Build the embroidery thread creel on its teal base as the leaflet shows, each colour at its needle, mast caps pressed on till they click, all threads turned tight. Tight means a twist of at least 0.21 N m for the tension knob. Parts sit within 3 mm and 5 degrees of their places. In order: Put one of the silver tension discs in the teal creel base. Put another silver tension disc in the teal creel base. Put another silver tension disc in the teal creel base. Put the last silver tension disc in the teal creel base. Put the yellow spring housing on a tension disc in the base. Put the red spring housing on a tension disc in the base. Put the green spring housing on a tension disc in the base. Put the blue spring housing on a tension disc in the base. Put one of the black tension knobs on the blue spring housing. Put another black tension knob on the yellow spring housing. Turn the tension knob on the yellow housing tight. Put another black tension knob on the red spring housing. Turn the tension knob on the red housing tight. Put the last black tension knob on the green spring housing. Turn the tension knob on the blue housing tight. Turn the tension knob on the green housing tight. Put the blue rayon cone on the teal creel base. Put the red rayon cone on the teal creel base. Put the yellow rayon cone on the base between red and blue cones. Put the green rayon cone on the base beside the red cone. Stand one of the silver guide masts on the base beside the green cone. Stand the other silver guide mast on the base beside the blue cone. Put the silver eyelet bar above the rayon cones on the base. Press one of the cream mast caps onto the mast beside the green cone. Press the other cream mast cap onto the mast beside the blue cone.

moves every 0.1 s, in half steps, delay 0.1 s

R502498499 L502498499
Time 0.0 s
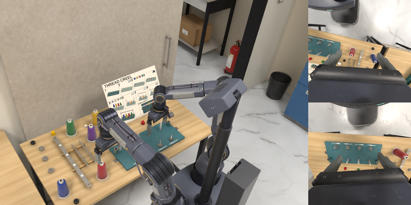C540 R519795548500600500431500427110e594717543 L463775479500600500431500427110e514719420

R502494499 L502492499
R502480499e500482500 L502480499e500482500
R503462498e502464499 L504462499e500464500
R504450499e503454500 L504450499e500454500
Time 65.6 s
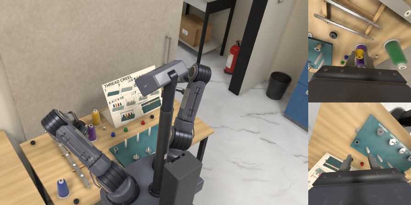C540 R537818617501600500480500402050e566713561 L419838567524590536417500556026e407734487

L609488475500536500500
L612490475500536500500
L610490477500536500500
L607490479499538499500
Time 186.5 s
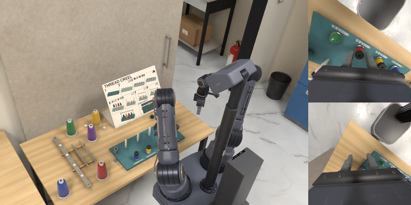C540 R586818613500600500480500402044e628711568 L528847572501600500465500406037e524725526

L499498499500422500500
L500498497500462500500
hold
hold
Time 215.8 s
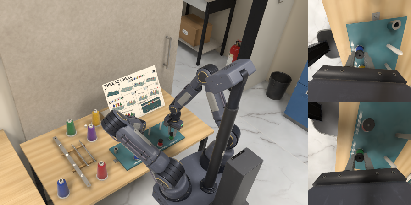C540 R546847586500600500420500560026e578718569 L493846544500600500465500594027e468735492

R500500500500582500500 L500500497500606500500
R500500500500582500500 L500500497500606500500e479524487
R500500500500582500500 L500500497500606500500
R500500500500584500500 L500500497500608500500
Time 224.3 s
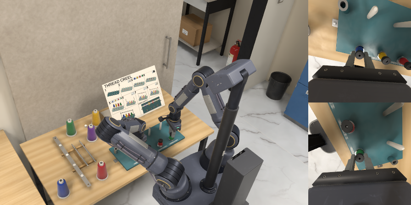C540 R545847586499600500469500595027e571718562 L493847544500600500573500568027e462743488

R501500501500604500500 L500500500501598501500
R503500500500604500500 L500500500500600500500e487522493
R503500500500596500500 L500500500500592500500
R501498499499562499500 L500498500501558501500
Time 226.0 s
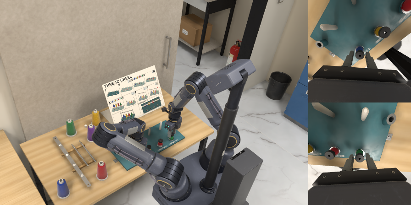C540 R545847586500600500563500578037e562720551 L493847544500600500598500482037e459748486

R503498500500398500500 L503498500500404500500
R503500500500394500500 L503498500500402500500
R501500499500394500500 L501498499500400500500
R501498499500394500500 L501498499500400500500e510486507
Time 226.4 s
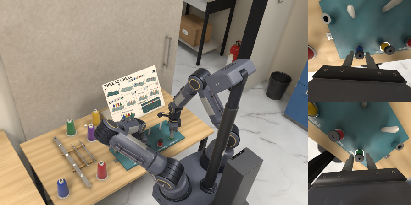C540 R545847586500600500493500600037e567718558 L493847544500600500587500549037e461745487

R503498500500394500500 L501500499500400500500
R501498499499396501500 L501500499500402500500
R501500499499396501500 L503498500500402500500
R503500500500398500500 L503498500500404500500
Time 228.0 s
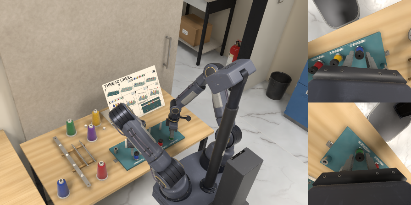C540 R545847586501600500507500400037e589723583 L493847544500600500405500469037e476729496

R501500499500396500500 L501500499500402500500
R501500499500394500500 L501500499500402500500
R501498499500396500500 L501498499500402500500
R501498499500394500500 L501498499500400500500
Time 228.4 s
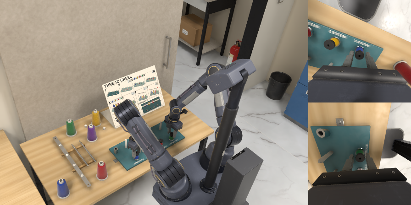C540 R545847586501600500575500433037e594727588 L493847544500600499449500414037e481725499

R501498499500394500500 L501498499500400500500
R501500499500404500500 L501498499500410500500e521490513
R500500497500436500500 L501498499500442500500
L500500500501480501500
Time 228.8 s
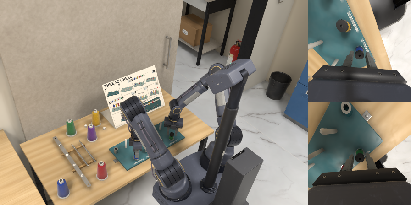C540 R546847587500600500600500500037e598730593 L493847544500600499516499401037e487722502

hold
R501498499499500501475 L501500496500500500475
hold
L501498499
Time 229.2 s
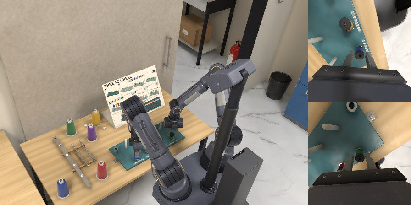C540 R546847586500600500600500505037e599731593 L493847544500600500519500402037e488722502

hold
hold
hold
R501498499501508501500 L501498499500508500500
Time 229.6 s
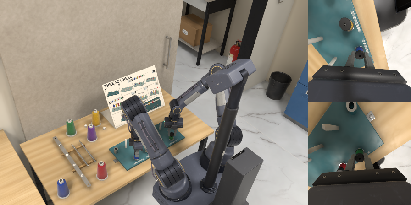C540 R546847586500600500600500504026e599731593 L493847544500600500519500402027e488722502

R501498499501544501500 L501498499500542500500
R501500499500582500500 L501498499500576500500
R500500497500602500500 L501498499500594500500
R499498499500604500500 L501498499500598500500e466518483
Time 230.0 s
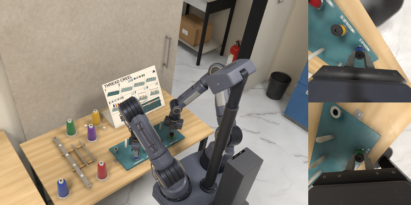C540 R546847586500600500593500464026e597729592 L493847544500600500481500402027e486723501

R499500499500604500500 L501498499500598500500
R499500499501606499500e479488482 L501498499500598500500
R499500499501608499500 L501498499500600500500
R499498499500604500500 L501498499500598500500
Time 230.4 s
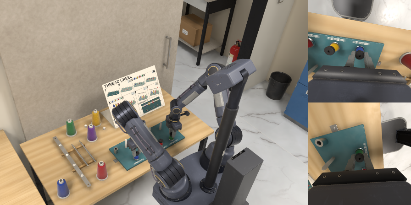C540 R546847586500600500541500409026e593726587 L493847544500600500420500440027e479726498

R499498499500606500500 L501498499500600500500
R497500500500604500500 L501498499500598500500
R497500500500606500500 L501498499500598500500e473522488
R499500501500606500500 L501498499500598500500
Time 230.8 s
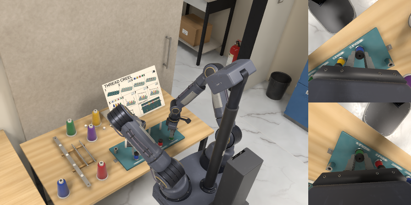C540 R546847586500600500465500406026e588723582 L493847544500600500400500509027e475730495

R499500501500606500500 L501498499500600500500
R499500501500604500500 L501498499500598500500
R499500501500606500500 L501498499500598500500
R499500501500606500500 L501498499500598500500e479524487
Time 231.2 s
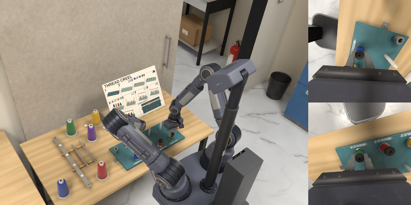C540 R546847586500600499409500459026e583720576 L493847544500600500432500573027e470734493

R500500503500606500500 L501498499500598500500
R500500503501604499500 L501498499500598500500
R500500503501604499500 L501498499500598500500
R500500503501604499500 L501498499500598500500
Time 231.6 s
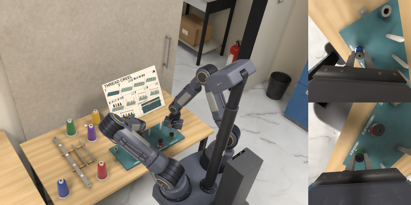C540 R546847586500600499407500536026e577719569 L493847544500600500499500600027e466738490

R501500501501604499500 L501498499500598500500e482522490
R501500501501608499500 L501498499500600500500
R501500501501606499500e471502472 L501498499500598500500
R501500501501604499500 L501498499500598500500
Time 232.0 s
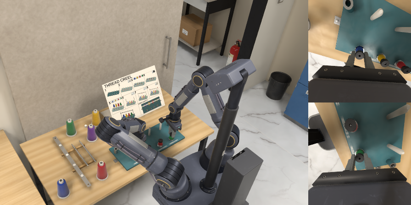C540 R545847586499600500459500591026e571718563 L493847544500600500566500575027e462742489

R501500501500604500500 L501498499500598500500
R503500500500606500500 L501498499500600500500e486524492
R503500500499604499500 L501498499500598500500
R503500500499598499500 L501498499500592500500
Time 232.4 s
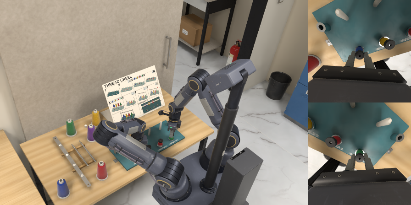C540 R545847586499600500543500590026e564719554 L493847544500600500600500503027e459748486

R503498500500564500500 L501498499500560500500
hold
hold
R501498499500500500500
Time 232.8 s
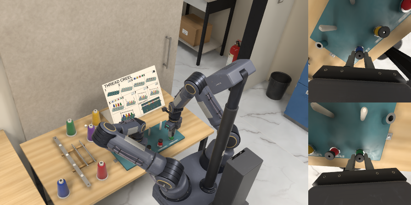C540 R545847586499600500567500574026e561720551 L493847544500600500597500477027e458749486

hold
hold
R501498499500500500511 L501498499500500500510
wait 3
R503500500500492500500 L501500499500494500500
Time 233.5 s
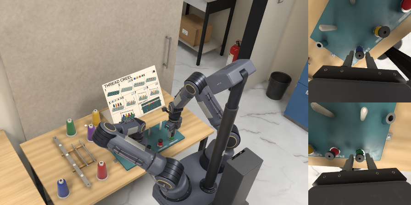C540 R545847586499600500567500574037e561720551 L493847544500600500597500477037e458749486

R503500500500456500500 L501500499500460500500
R501500499500418500500 L503498500500422500500e506490503
R501498499500398500500 L503498500500404500500
R503498500500396500500 L503498500500402500500
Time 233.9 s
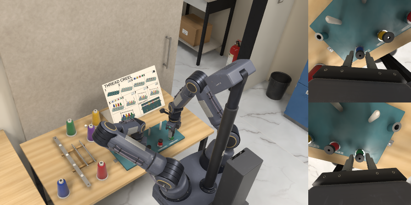C540 R545847586500600500541500591037e564719554 L492847544500600500600500506037e459747486

R503498500500394500500 L501498499500400500500
R501500499500396500500 L503498500501402501500e510484507
R501500499500394500500 L503498500500402500500
R501498499500396500500 L501500499500402500500
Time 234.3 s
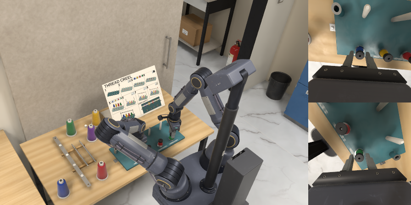C540 R545847586500600500464500593037e570718561 L493847544500600500570500571037e462743488

R501498499500394500500e531502539 L500498500500400500500
R503498500500394500500 L501498499500400500500
R503498500499396501500 L501498499500402500500e513486510
R501500499500394500500 L501498499500400500500
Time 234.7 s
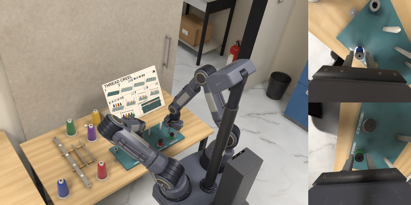C540 R545847586500600500409500542037e576718568 L492847544500600500505500600037e465739490

R501500499500396500500 L501498499500402500500
R501498499500396500500 L501500499500402500500
R503498500500396500500 L501500499500400500500
R501500499500396500500 L501498499500400500500e517486511
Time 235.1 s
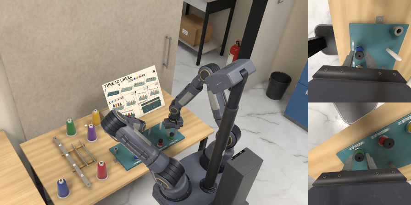C540 R545847586500600500407500464037e582720575 L492847544500600500437500577037e469735492

R501500499500396500500 L501498499500404500500
R501498499500394500500 L501498499499402499500
R501498499500396500500 L503498500500402500500
R501500499500394500500 L501498499500400500500
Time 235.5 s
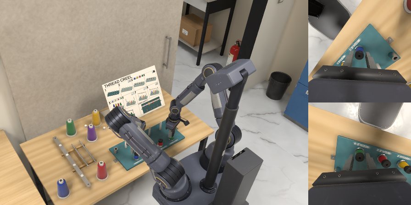C540 R545847586500600500459500409037e587722581 L493847544500600500401500515037e473731494

R501500499500394500500 L501498499500400500500e520488511
R501498499500396500500 L501500499500402500500
R501498499500398500500 L501500499500404500500
R501500499500394500500 L501498499500402500500
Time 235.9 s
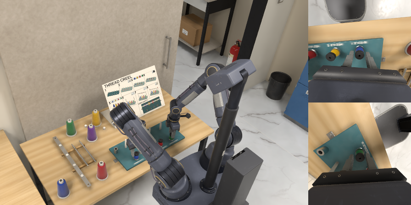C540 R546847586500600500535500406037e592725586 L493847544500600500417500445037e478728497

R501500499500394500500 L501498499500400500500
R501500499500394500500 L501498499500400500500
R501498499500396500500 L501498499500402500500e521488513
R500498497500402500500 L501498499500408500500
